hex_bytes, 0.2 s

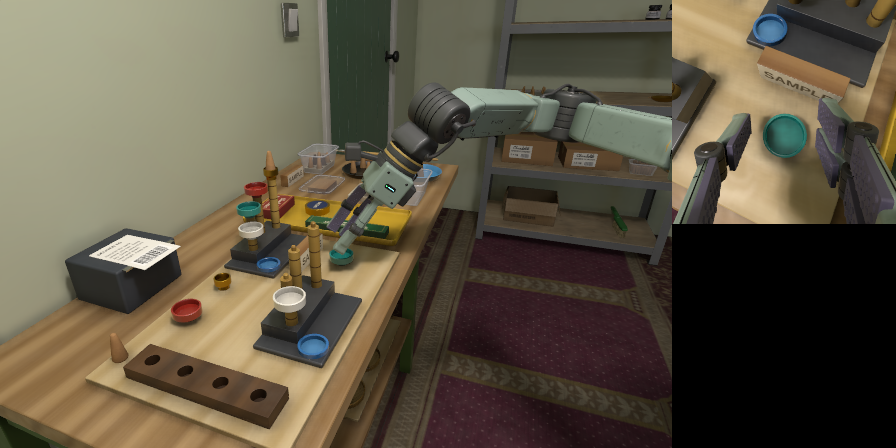R 3 329 644, -60 80 -1, -1 0 100, 54. Camera 395, -1 43 90, 100 3 0

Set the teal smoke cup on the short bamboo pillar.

7EC80680A8008008008CD
